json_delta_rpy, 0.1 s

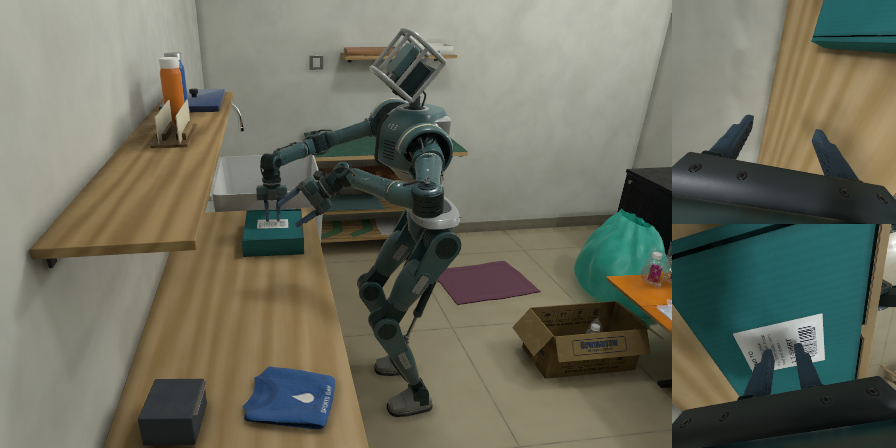R 547 5 87, 2 17 -99, -100 4 -1, 28. L 495 291 227, 82 0 -57, -57 1 -82, 80. Base. Camera 567 1768 866, -13 -90 -42, -99 14 0

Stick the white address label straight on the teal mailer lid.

{"right": {"position": {"x": 5.1, "y": -0.9, "z": -0.2}}}
